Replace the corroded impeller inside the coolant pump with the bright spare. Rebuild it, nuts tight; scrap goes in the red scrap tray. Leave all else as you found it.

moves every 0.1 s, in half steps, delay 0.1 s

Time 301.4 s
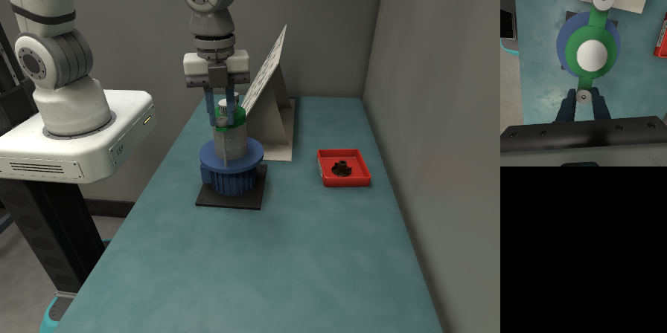C535 R483573391500600500600500492024e421450416

R500498497500560500500
R500498497500546500500
R500498497499540499500
R500498497499526499500
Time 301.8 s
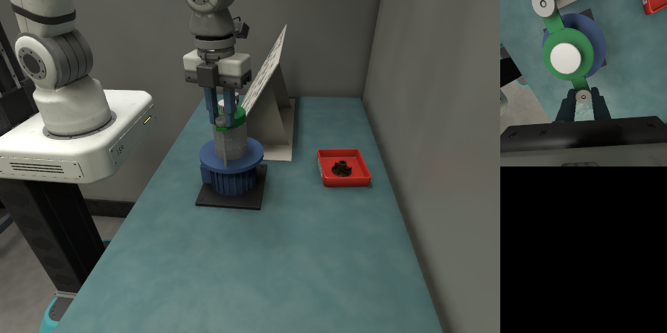C535 R483573391500600500588501453024e421450416

R500498500500512500500
hold
hold
R500500500500502500510
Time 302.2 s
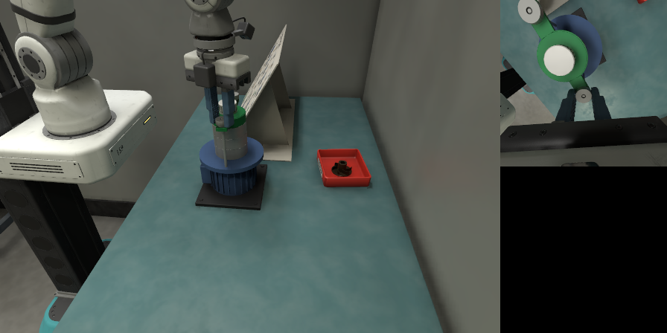C535 R483573391500600500584500447024e421450416

R500500500500502500507
hold
R500500500
R500496500
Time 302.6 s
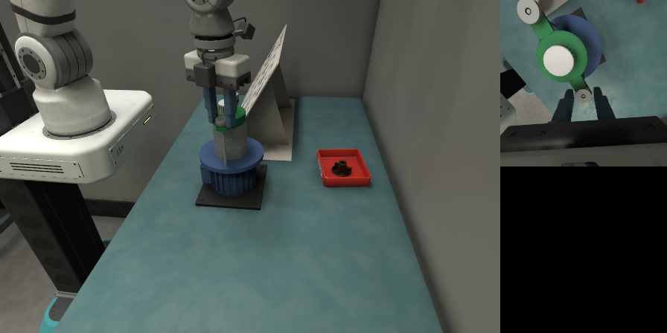C535 R483573391500600500584500446031e421450416

R500474503500496500500
R500452508500490500500
R503440532500480500500
R508444559500470500500
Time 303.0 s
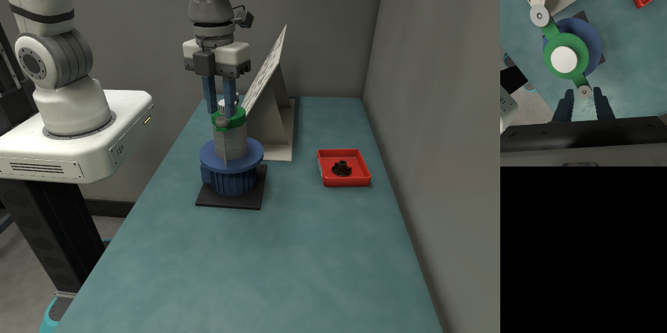C535 R484565394500600500588500452031e415448418

R512458587500464500500
R512476600500464500500
R512500600500464500500
R513522590503464500500
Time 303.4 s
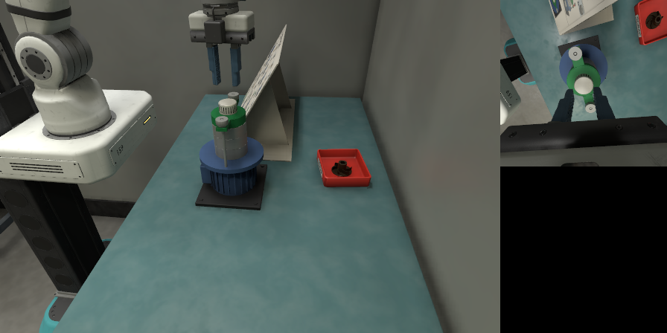C535 R486559412500600499597500476031e411447423

R510548563503466500500
R505564537501470501500
R502560515500482500500
R502542504
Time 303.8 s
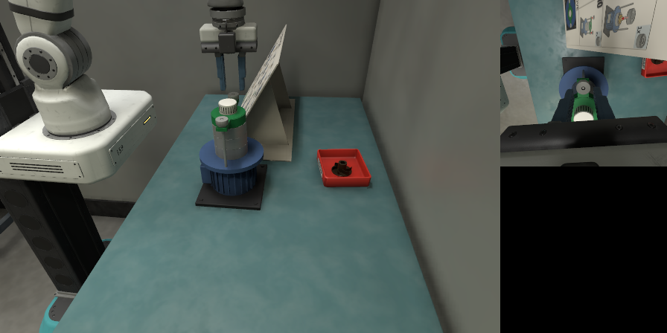C535 R488570421500600500600500495031e419449425

R500520500
hold
hold
R500500500500500500469
hold
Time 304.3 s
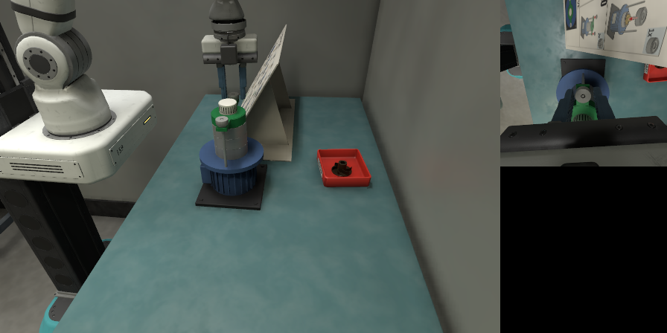C535 R488573422500600500600500496031e421450425

hold
hold
hold
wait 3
R501500499501546499500
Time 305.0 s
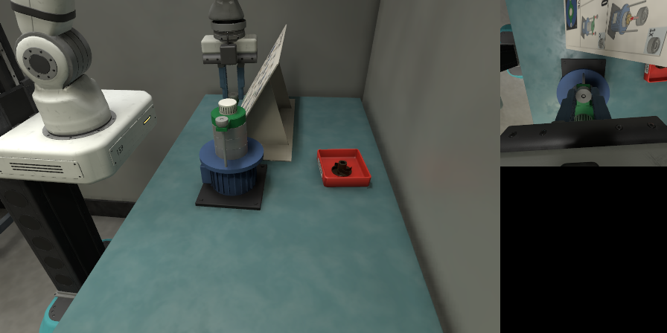C535 R488573422500600500600500496024e421450425

R501500499501588499500
R501500499500586500500
R501500501500560500500
R501500501500546500500
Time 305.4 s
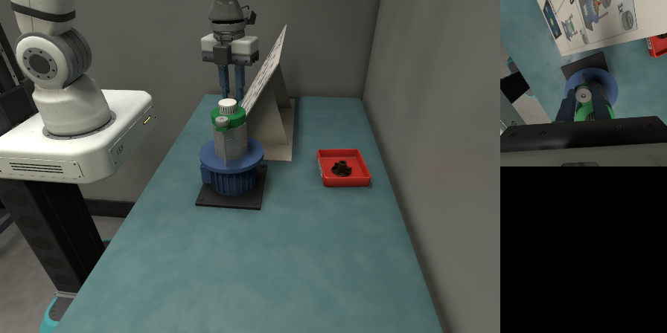C535 R488573421499600500587500452024e421450425

R503500500501540499500
R503500500501526499500
hold
R503500500499506499500
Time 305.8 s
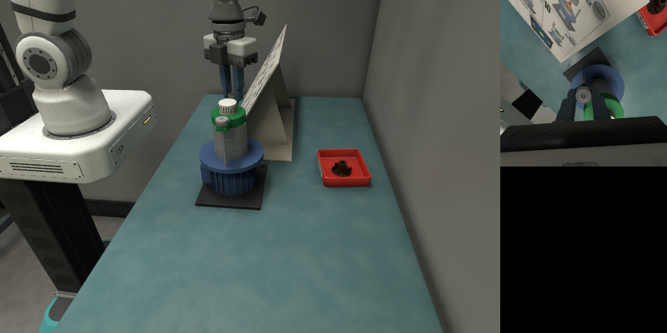C535 R488573422500600501575501434024e421450424

hold
hold
R503500500500502500510
R503500500500502500508
hold
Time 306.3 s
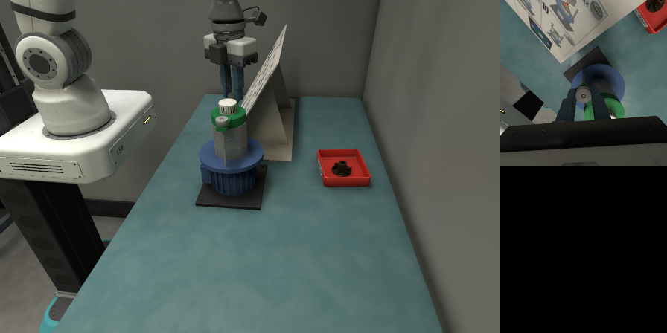C535 R488573422500600500575500434024e421450425

hold
R499496499
R497476500500498500500
R494454500500494500500
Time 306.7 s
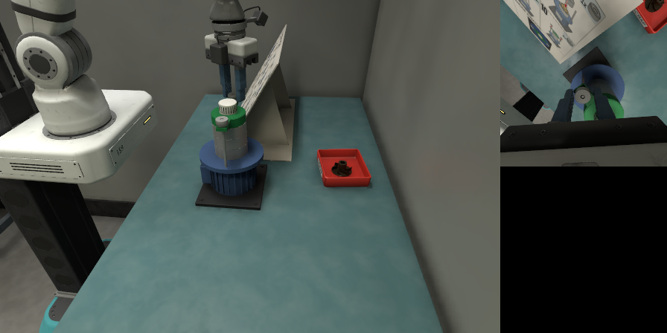C535 R488572421500600500574500433032e420449425

R485440502500484500500
R470438500500472500540
R456440501500468500540
R445444501500466500540
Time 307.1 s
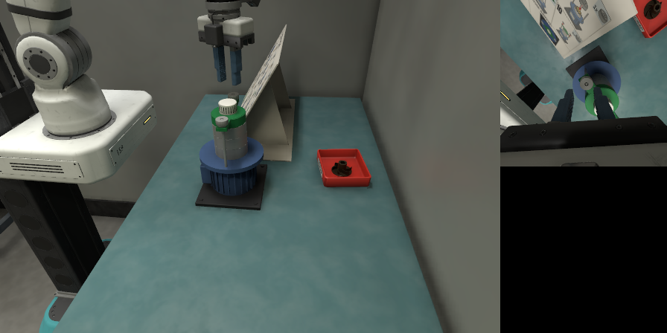C535 R484561422500600500583500444032e406447425

R439450501500466500540
R439456501500466500540
R448464501499468501540
R460472502499470501540
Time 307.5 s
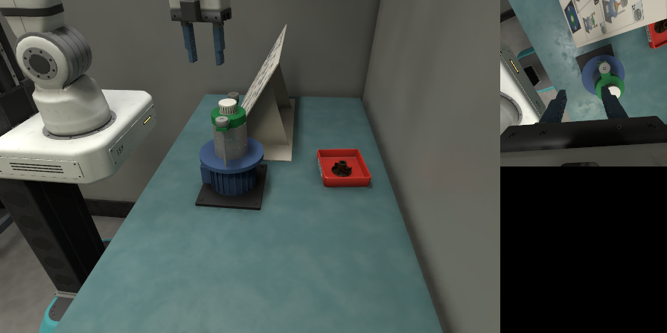C535 R472551422501600500594499465064e389446426

R479484502500480503540
R492496500501492501533
hold
hold
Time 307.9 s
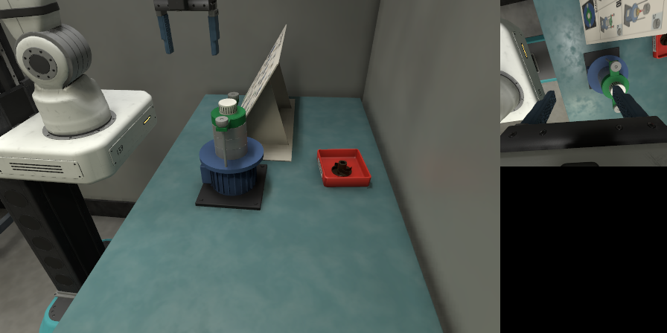C535 R468548422500600500597500477100e385447426

hold
hold
hold
hold
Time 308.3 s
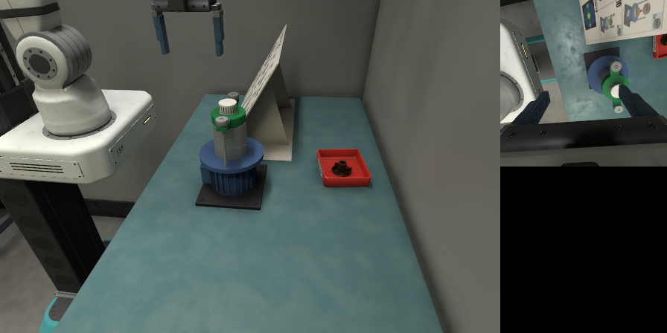C535 R468548422500600500597500477110e385447426

hold
hold
hold
hold
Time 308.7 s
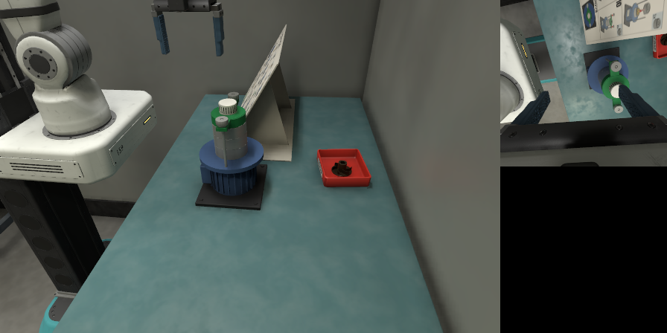C535 R468548422500600500597500477110e385447426

hold
hold
hold
hold
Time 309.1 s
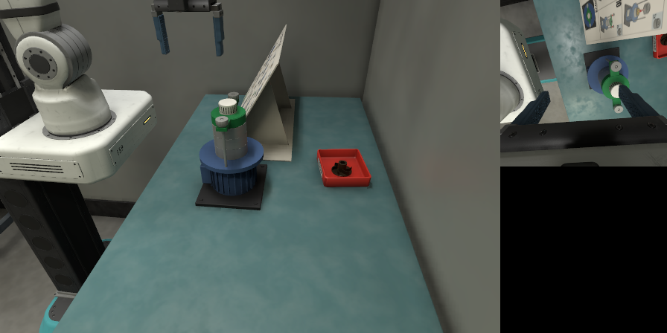C535 R468548422500600500597500477110e385447426

done
